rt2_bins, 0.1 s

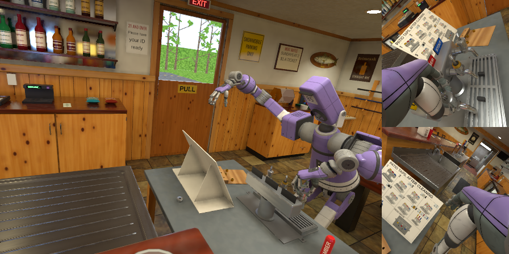R 522 -452 424, 12 7 -99, 98 12 12, 96, tips 15 -12 123, 21 106 124, 4 106 125, -13 107 122. L 468 182 182, -1 0 -100, -56 83 1, 23, tips 15 -24 124, 25 -62 125, 6 -62 125, -10 -43 56. Base. Camera 1318 645 670, -46 -83 -30, -89 45 12

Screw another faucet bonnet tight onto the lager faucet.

0 128 128 128 128 128 128 0 128 128 128 128 128 128 128 128 128 128 128 128 127 128 128 128 128 89 233 128 128 128 128 128 128 128 128 128 128 128 128 128 128 128
